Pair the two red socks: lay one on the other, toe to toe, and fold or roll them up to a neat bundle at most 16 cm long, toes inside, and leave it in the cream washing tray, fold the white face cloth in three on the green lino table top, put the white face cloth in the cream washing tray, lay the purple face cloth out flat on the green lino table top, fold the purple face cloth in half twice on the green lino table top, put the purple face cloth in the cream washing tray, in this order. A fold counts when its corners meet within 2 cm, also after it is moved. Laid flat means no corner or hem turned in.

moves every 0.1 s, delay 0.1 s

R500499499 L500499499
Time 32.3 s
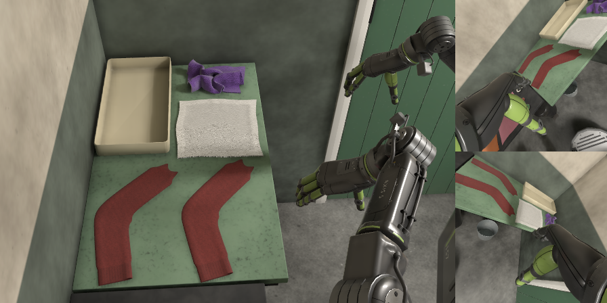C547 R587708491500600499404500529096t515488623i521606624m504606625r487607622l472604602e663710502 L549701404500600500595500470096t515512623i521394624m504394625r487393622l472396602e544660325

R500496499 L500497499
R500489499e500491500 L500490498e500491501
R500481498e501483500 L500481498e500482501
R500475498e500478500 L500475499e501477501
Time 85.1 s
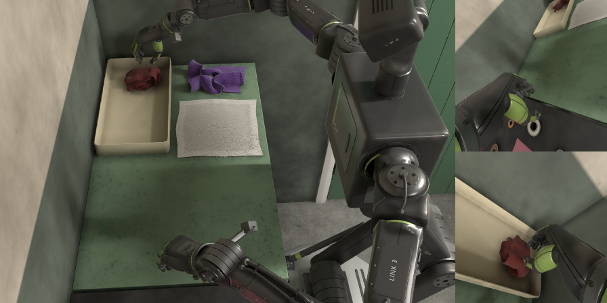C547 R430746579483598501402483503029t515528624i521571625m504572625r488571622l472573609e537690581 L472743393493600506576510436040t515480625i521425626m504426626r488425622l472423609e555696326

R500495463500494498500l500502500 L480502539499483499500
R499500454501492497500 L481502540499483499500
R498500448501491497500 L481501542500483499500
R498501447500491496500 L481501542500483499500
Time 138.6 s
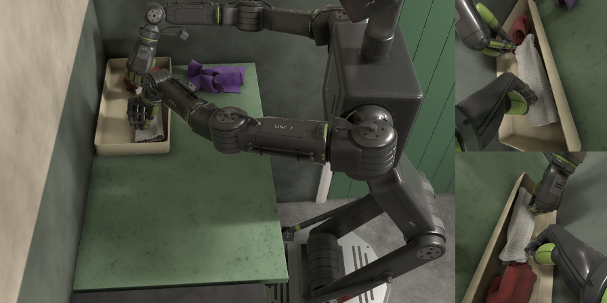C547 R428755562480597515478511403000t514544625i521553626m504549625r488551622l472552609e514709584 L434765523482595473542483411000t514452622i521448625m506450626r487453622l472451609e498703456

hold
hold
Rt501504499m500499500
hold
hold
Rt501503499
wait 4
Ri501501500
hold
Rt501503499
hold
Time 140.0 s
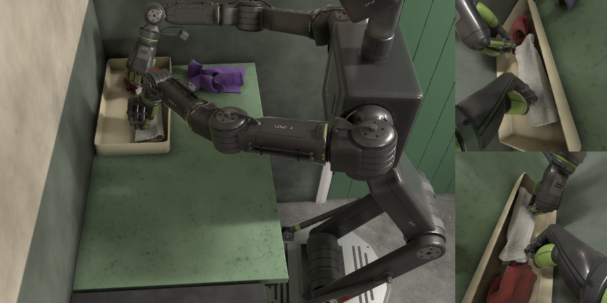C547 R428755562480597515478511403000t513541624i522549625m503550625r488551622l472552609e514709584 L434765523482595473542483411000t514452622i521448625m506450626r487453622l472451609e498703456

hold
Rt501503499
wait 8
R505500501501498500500
R511502502502495501500t500503499e506499509
R516504504502491503500
R519504506503489503500
R519506506503489503500
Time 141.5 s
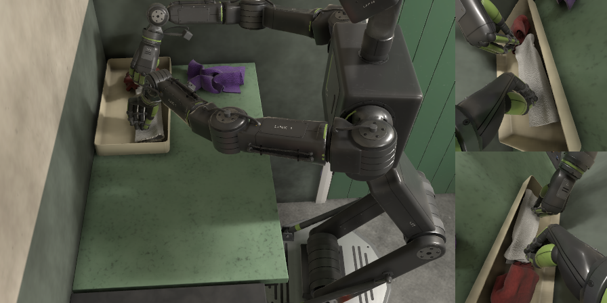C547 R432757563477596516485512402000t513541624i522549625m503550625r488551622l472552609e517709589 L434765523482595473542483411000t514452622i521448625m506450626r487453622l472451609e498703456

R516507504502490503500
R511509502501494501500i500503501
R506511500501498500500
R502511500
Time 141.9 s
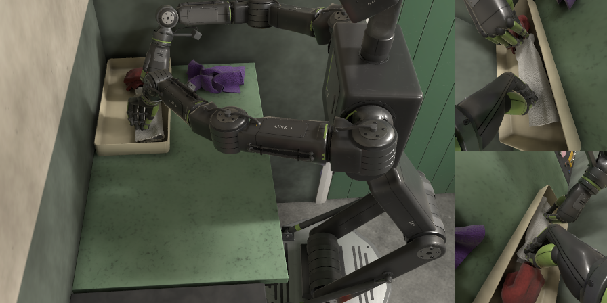C547 R438760565471594515498515401000t513541624i522549625m503550625r488551622l472552609e523712594 L434765523482595473542483411000t514452622i521448625m506450626r487453622l472451609e498703455

R501511500t501512497i500494498m501494499r500496500l501496500
R500508499t503526489i498486493m501490496
R500506500t506538480i497479489m501486493
R501504503t506538479
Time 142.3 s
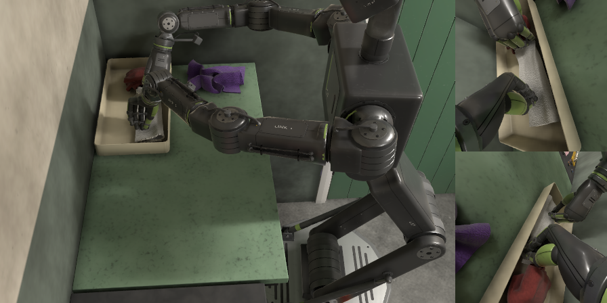C547 R438765565471594515498516401000t513545624i524548625m504549626r488548622l472550610e523714593 L434765523482595473542483411000t514452622i521448625m506450626r487453622l472451609e498703455

R500502506t505532481i496484492m502487493
R499502508t506532481i497482491
R498501509
R499500508t507532482i498480490
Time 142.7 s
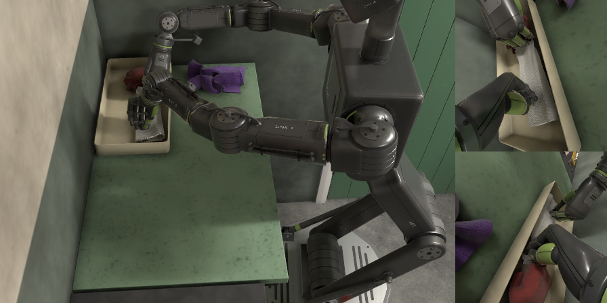C547 R438765567471594515498515401000t512551622i521547624m503550626r488547622l473548609e523714593 L434765523482595474542483411000t514452622i521448625m506450626r487453622l472451609e498703456

R500499505 L501502497
R500494503
R498488500500501500500t507531481
R494485494499504499500
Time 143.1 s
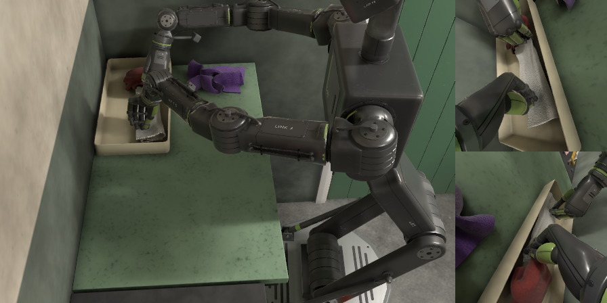C547 R437764570471594515498516401000t512552622i521547625m502549626r488547622l473548609e522713593 L434765523482595474541483411000t514452622i521448625m506450626r487453622l472451609e498703456

R489484488498508498500
R486485485498511497500
R485486484497511497500
R488489487497510497500
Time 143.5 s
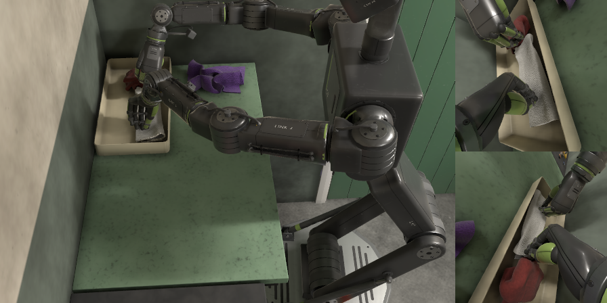C547 R432758565476596516486513402000t513552622i521547625m502549626r488547622l473548609e516710587 L434765523482595474541483411000t514452622i521448625m506450626r487453622l472451609e498703455

R492492491498507498500t502493503i500502501m502499499r500502500l500501500
R496495495t502491502i500503501m502501499r500504500l500504500
R499497497500501500500i500503501
Ri500501501m500500499
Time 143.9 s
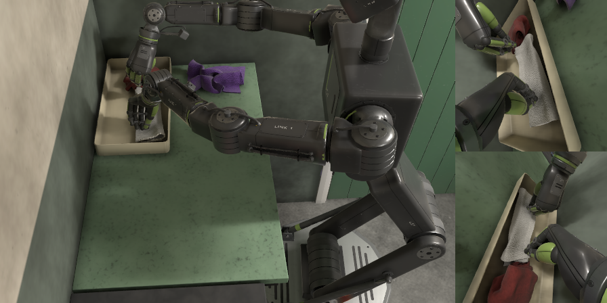C547 R429755562480597515478510403000t513550623i522549625m503551627r488549622l473550609e514709584 L434765523482595474541483411000t514452622i521448625m506450626r487453622l472451609e498703455

Rt502502498i500497499m500497498
Rt501497500i501500500m500499499
Rt500494501i501503501m500501500
Rt500494501i501503501m500501500
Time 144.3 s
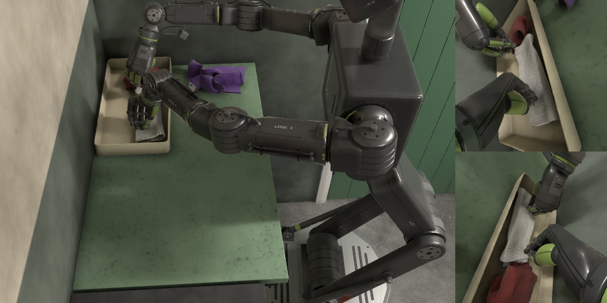C547 R428755562480597515478510403000t513549622i522548625m503551626r488551622l473552609e514708584 L434765523482595474541483411000t514452622i521448625m506450626r487453622l472451609e498703455

Rt500495501i501503501
Rt499496500
Rt499497500i501502501m499501501
Ri502503501
Rt499497500
hold
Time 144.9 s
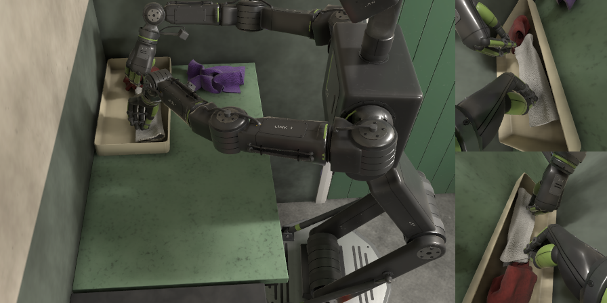C547 R428755562480597515478510403000t513548620i524549625m502550626r488551622l473552609e514709584 L434765523482595474541483411000t514452622i521448625m506450626r487453622l472451609e498703455

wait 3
Rt498499501
Ri499499500m500499500
Ri498499500
Ri498498499m501499499
hold
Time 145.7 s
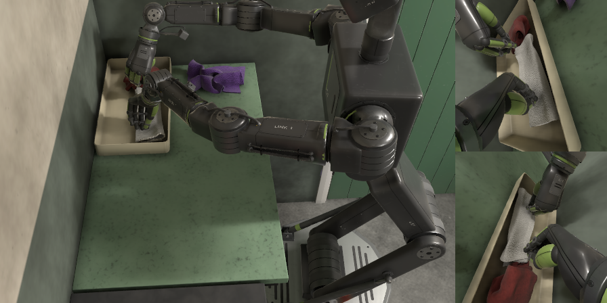C547 R428755562480597515478510403000t512546621i524551626m502551627r488551622l473552609e514709584 L434765523482595474541483411000t514452622i521448625m506450626r487453622l472451609e498703455

Rt499500500
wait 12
Rt499500500
hold
hold
hold
hold
hold
hold
hold
hold
hold
Ri501502501
hold
hold
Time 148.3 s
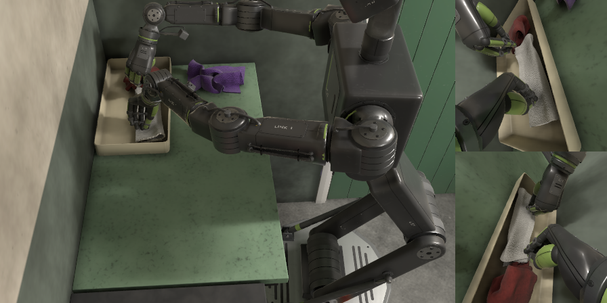C547 R428755562480597515478510403000t511545621i523549625m503552626r488551622l473552609e514709584 L434765523482595474541483411000t514452622i521448625m506450626r487453622l472451609e498703455

hold
Ri499499500m500499500
hold
hold
hold
hold
hold
hold
Rm500499499
Ri499498499
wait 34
Rt499500500
hold
hold
hold
hold
hold
hold
hold
hold
hold
hold
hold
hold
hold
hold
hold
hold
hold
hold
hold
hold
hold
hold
R502505498500498500500
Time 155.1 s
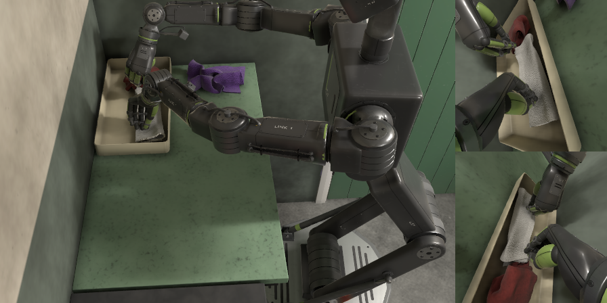C547 R428755562480597515478510403000t511546621i522550625m502552626r488551622l473552609e514709584 L434765523482595474542483411000t514452622i521448625m506450626r487453622l472451609e498703455

R502512496499495499500
R502518495498493498500
R503519495499493498500
R503516497500496499500
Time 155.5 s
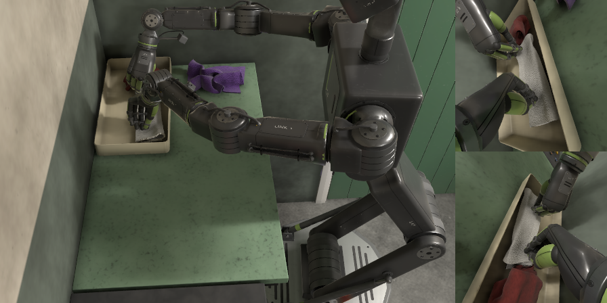C547 R429762561481598511486509401000t511546621i522550625m502552626r488551622l473552609e512710581 L434765523482595474542483411000t514452622i521448625m506450626r487453622l472451609e498703455

R502511498t500502501i499495498m501494499r500496500l500498500
R504506497t502516496i498488496m501491497l500497500 L502501495
R506503495t505530488i497482492m502487495l500497500 L503502493
R509503494500500499500t507537481i497480490m503486493 L504502491
